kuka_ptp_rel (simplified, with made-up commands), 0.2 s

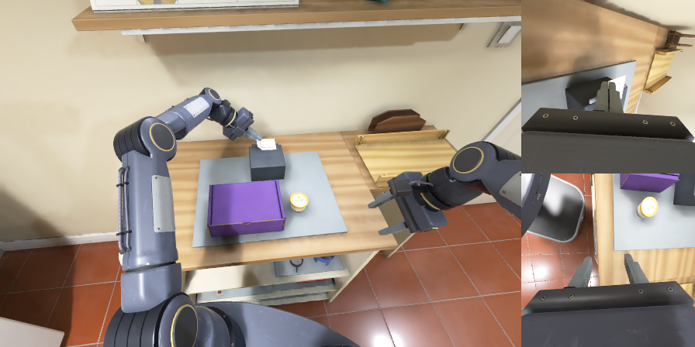R joints 5 3 9 112 -1 60 -113, 383 -180 192, 9 34 -94, 89 39 23, 53. L joints 15 58 10 46 17 66 1, 693 191 99, 24 -66 -71, 23 -67 70, 0. Torso joints 471. Base. Camera 48 20 662, 64 16 -75, 24 -97 0

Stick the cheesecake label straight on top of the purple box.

R: PTP_REL {A1 -0.04, A2 -0.12, A3 0.04, A4 0.08, A5 -0.01, A6 0.00, A7 0.07}
L: PTP_REL {A1 0.05, A2 -0.13, A3 0.03, A4 0.18, A5 0.03, A6 -0.06, A7 -0.06}
L: GRIP(0.0)
SET_base({forward 0.0, left 0.0, turn_left -0.06})
